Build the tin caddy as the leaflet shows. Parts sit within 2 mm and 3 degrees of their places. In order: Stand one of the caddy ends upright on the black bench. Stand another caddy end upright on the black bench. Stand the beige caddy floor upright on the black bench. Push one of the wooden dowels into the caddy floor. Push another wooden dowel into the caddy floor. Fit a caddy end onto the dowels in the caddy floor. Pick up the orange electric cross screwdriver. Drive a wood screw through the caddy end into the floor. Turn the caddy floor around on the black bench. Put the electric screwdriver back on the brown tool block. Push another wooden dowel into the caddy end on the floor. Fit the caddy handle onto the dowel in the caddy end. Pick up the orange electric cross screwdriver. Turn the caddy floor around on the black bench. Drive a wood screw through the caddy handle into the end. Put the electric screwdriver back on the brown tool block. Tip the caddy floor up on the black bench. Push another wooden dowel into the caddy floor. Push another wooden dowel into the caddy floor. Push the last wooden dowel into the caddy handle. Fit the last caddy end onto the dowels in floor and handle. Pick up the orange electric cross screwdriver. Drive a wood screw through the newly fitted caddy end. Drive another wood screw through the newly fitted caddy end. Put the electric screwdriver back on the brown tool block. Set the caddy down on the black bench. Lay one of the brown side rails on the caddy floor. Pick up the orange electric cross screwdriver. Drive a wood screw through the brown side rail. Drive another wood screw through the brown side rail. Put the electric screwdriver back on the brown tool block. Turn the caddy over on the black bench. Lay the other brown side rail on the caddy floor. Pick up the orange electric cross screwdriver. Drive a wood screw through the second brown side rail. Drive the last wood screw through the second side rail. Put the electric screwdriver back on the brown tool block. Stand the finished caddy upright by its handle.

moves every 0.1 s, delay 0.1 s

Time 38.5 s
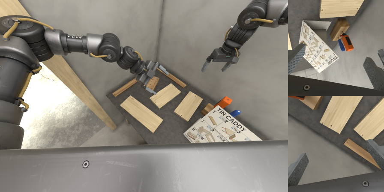C558 R600612361500600500400500499110e623523308 L522610337574566488553453570110e411551330

Le500539497
Le503539496
Le505538495
Le508537494
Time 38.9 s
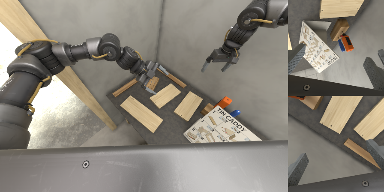C558 R600612361500600500400500499110e623523308 L522610337574566488553453570110e411566328

Le511537493
Le514537492
Le516534492
Le513524494
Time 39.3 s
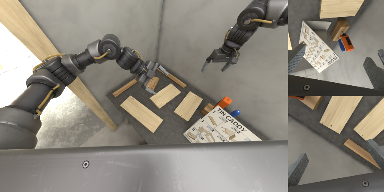C558 R600612361500600500400500499110e623523308 L522610337574566488553453570110e416581325

hold
hold
hold
R493509504502497502496 L499511504501500501460
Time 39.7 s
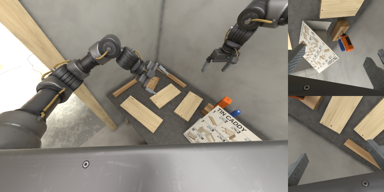C558 R600612361500600500400500499110e623523308 L522610337574566488553453570110e417583324

R485520509505494505500 L498524508503500502460
R474535516508490509500 L497542515505500504460
R466543522511487511500 L496553520507499505466
R461549524512485513500e501536507 L495561523507499506500
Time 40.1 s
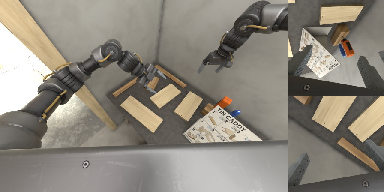C558 R593621366492599507401492489106e624532310 L521621341572569491555451568071e418588323

R460550524513485513500e499537507 L495562523507499506500
R459550524513485514500e495539509 L494563523508499506500
R459549523513485514500 L495562522508499506500
R460548523513485514500 L495561522508499506500
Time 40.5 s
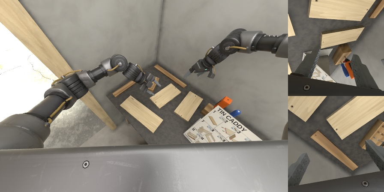C558 R577641376472594520408479466106e621547314 L520646350566575499558449563059e422595319

R460548522514485513500 L495559521508500505500
R461548522514485513500 L496554516506500504500
R462547521513485513500 L497545511504499503500
R471545516510489510500 L499532505
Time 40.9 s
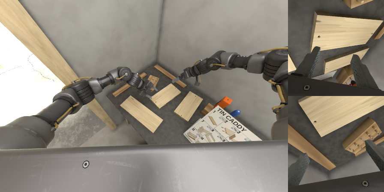C558 R561660385451583527422472444106e612568317 L518669358562579506562447559059e429601316

R480541510507493507500 L499521502
R490531505504497503500 L500510500
R496521502
R499510500
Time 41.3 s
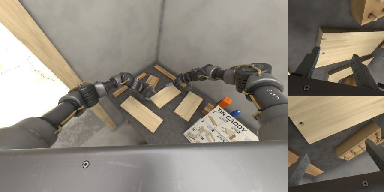C558 R555675389442576529430471435106e603581318 L518677359561579507562447558059e431602315

hold
hold
R501505501 L500504502
R501510502 L501509503
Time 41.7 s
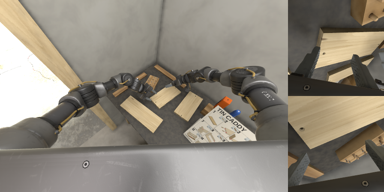C558 R555677389442576529430472435106e603583318 L518677359561579507562447558059e431602315

R500514502500499500500 L501513502
R501514502 L501514501
R500512500 L500513500
R500509500 L500510500
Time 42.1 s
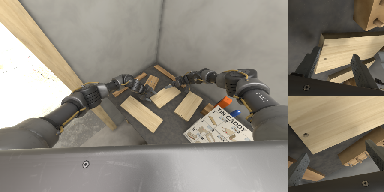C558 R555682389442576529430471434106e598588318 L518682359561579507562447558059e435604314

R500505500
hold
R499500499 L501500501
R497500498 L502500502
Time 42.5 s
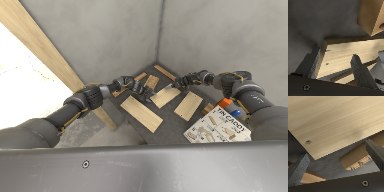C558 R555684389442576529430472434106e597589318 L518684360561579507562447558059e436604314

R496500497 L504500503
R496500497 L505500504
R496500497 L504500504
R495500497500500501500 L504500503
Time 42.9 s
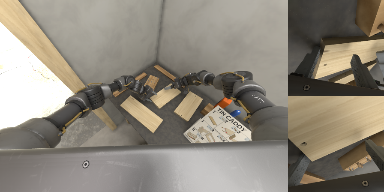C558 R554684389442576529430472434106e598588318 L519684361561579507562448559059e439603315

hold
hold
R495500497
L504499502
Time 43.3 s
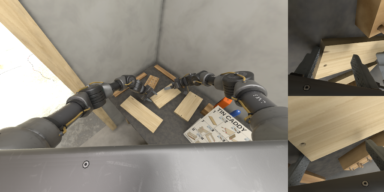C558 R554684388443576530429473435107e598588317 L519684361560580506562449559059e440603315

hold
R495498497 L504497502
R495495497 L504493502
R495489497e506488502 L504487502
R495482496 L504480502
R494475497 L504474502
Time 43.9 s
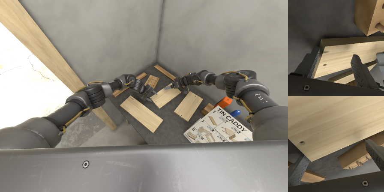C558 R554681388443576530429473435107e601584318 L519681361560580506562449559059e437602316

R494470498 L503469503
R495468497 L504467502503500500500
R497469494 L506468499506500501500
R501475489 L511474492509500504500
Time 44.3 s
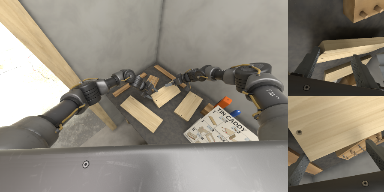C558 R554670388443576531429473435107e608575318 L520670360558581508563449558060e432598318

R506481483 L516480486512500506500
R509486479e522485491 L520485482514500508500
R510490477 L521490480514500509500
R510494478 L521493481513501508500
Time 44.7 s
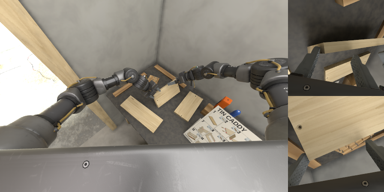C558 R558662383443576531429473435107e617569314 L524664354549585520569448550060e433598318

R509497479 L520496482513501507500
R508499480 L518499484512500506500
R507502480 L517501484511500506500
R507501481 L515500487510500505500
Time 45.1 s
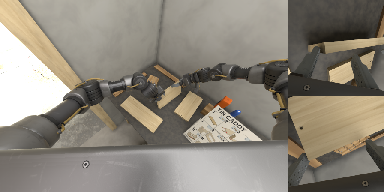C558 R563660376443576531429474435107e624567309 L530663347539586534575449542059e441599317

R505498483 L514496489508501504500
R499491491 L508489496506501503500
R490481501 L499479505
R482480510 L491478515
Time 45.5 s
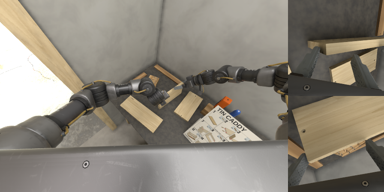C558 R565658373443576531429473435107e626564307 L532661343533585541579451537060e444599317

R476490515498499501500 L484488522
R477504515e478503517 L485502521
R483513510 L491512515502501498500
R490517503499499502500 L498515508
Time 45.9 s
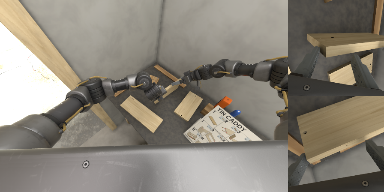C558 R560656379443577530429473435107e621565312 L527658350533585541579451537060e440597318

R493515498 L501513504
R495511496 L503508501
R494508496 L504505501
hold
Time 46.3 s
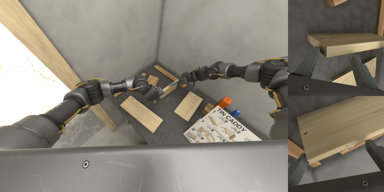C558 R559661381443576531429473435107e619568314 L526663351533584542579451536059e438599318

R494505497
L504500502
hold
hold
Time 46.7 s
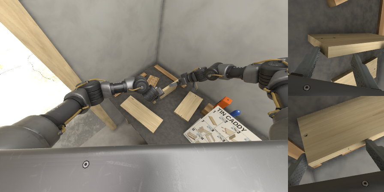C558 R559662380443576531429474435107e619569313 L526664351533584542579451536059e438599317

hold
Re502511495
Re503518493
Re503521491
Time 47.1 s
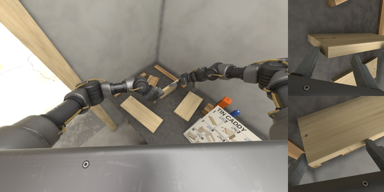C558 R559662380444576531428474435107e620571312 L526664351533584542579451536059e438599318

Re502520491
Re501520492
Re499520493
Re498520492
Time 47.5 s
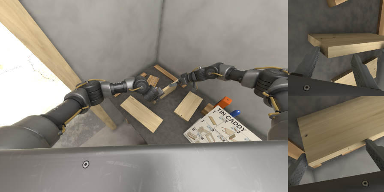C558 R559662380444576531428474435107e621578308 L526664351533584542579451536059e438599318

Re496521494
Re496520493
hold
hold
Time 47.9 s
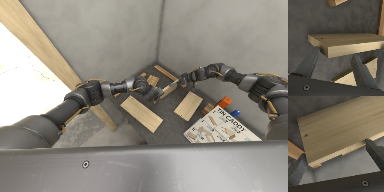C558 R559662380444576531428473435107e620585305 L526664351533584542579451536059e438599318

hold
R497502498 L502499500
R499501500 L500498499
R503496502 L497496497
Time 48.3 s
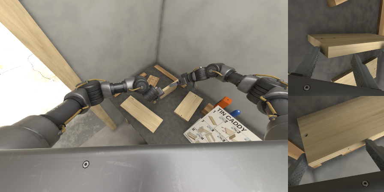C558 R559662380443576531429473435106e620585305 L526664351534584542579450536059e438599317

R506489504 L494493495
R509477504 L493484495
R511470501500498499464 L495475496e497489507
R520476497502492494500 L497474498
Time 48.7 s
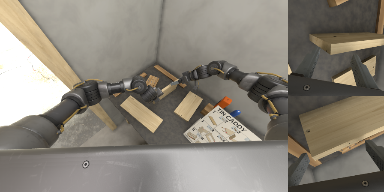C558 R561656381442576529430472435106e622580306 L524660349535584542579449535059e435597319

R529491492503485488500 L498482498
R532503491504478481500 L500490500
R530510492505473477500
R526512493505471475500 L500500500
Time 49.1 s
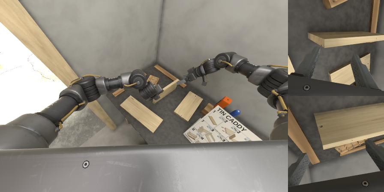C558 R572652379451585521443487419106e622572309 L523653349535584543579449535059e435595320

R526513493506470474500
R527512493506470474500
R527513493506470475500
R527513494506471475500
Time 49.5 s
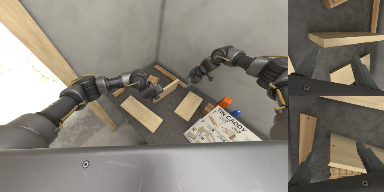C558 R583658376476596513480508402070e618566314 L523653349535584542579449535059e435595320

R527514495506471475500
R527513496506471475500
R526512496506471475500e495494505
R526513496506471475500
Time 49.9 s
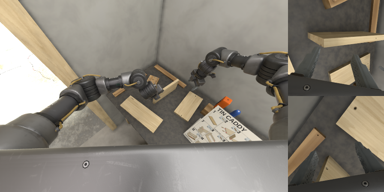C558 R595664373508598518530515406070e616564316 L523653349535584542579449535059e435595320

R526514497506471475500
R529516497505472476500
R530518496505474478500
R528524495504481485500
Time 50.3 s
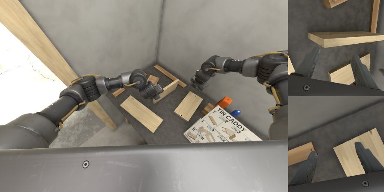C558 R605669372528591530563506423070e616565316 L523653349535584542579449535059e435595320

R523529495502489491500
R514528496e502522492
R505521499501499499500
R500511500
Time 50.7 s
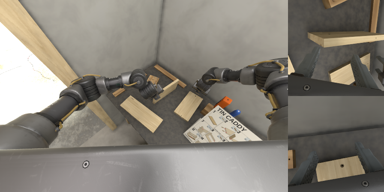C558 R612679370534587536574499433070e617573313 L523653349535584542579449535059e435595320

hold
hold
hold
hold
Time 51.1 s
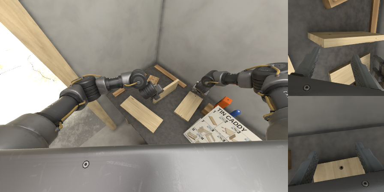C558 R612681370534587537574500433070e617574313 L523653349535584542579449535059e435595320

R501507500
R501514500
R501516500
R500513500
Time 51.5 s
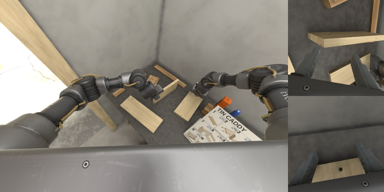C558 R613685370534587537574500433070e615577313 L523653349535584542579449535059e435595320

R500508500
R500503499
R498501497
R496500494500501500500
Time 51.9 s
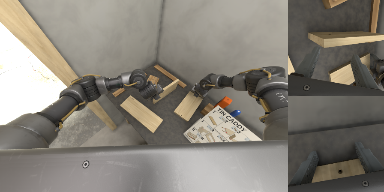C558 R612688370534587537574500433070e614578313 L523653349535584542579449535059e435595320

R492500488500503500500
R489500481500505500500
R486501475500506501500
R485501473499506501500
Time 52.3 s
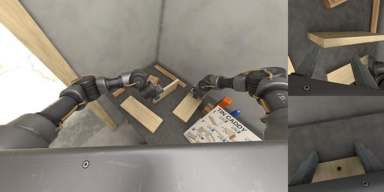C558 R609687364536586536570500429070e615579312 L523653349535584542579449535059e435595320

R484502475499505501500
R484502479499503500500
R485502482
R486502485
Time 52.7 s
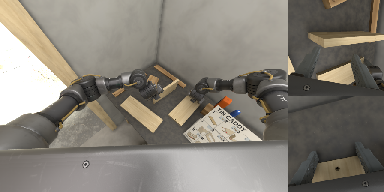C558 R603687356538586534567500426070e615580311 L523653349535584542579449535059e435595320

R488502489499501501500
R491502492
R495501495
hold
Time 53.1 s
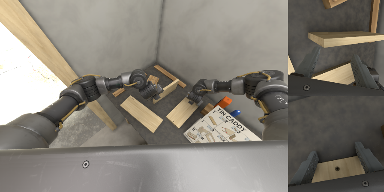C558 R600687353537587533566500425070e614581312 L523653349535584542579449535059e435595320

R499501499500500500500
hold
hold
R502499502 L507505490496499497500
R503496503 L516511479491499493500
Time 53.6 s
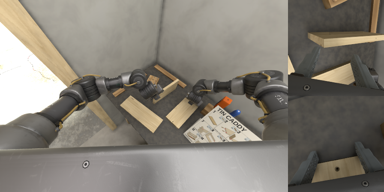C558 R599687352537587533566500425070e614581311 L523653349535584542578449536059e435595320

R504485504500499500500e505487502 L528519464486498489500
R503475504499497501536 L536524455483496486500
R500470503496488503500 L540527449480496484500
R497471501492479505500 L539527450480496484500
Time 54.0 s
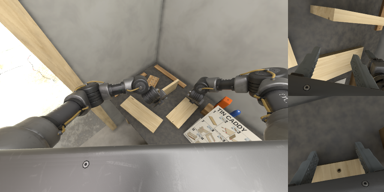C558 R601681354535587533569500427078e619574311 L535661333547584526569447549059e439606312

R492472501489471507500 L531528460484497486500
R487476501488467508500 L521529474490498491500
R482479501488465509500 L510526487495499495500
R478481501487465509500 L503520496
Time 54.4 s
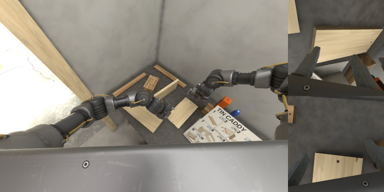C558 R597670354513594530592499461106e628563307 L546672319559580512558448562059e441616303

R475483501487464509500e498482505 L499511500
R473487501487465509500e490484512
R472492500487465509500 L499501500
R474499499487465509500
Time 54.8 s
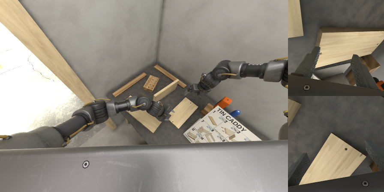C558 R587664355490599513599509508106e625557310 L546676319560579511557448563059e441617302

R479508498487465509500
R485517497488467508500
R491524497491474506500
R496528498494482504500e473527512
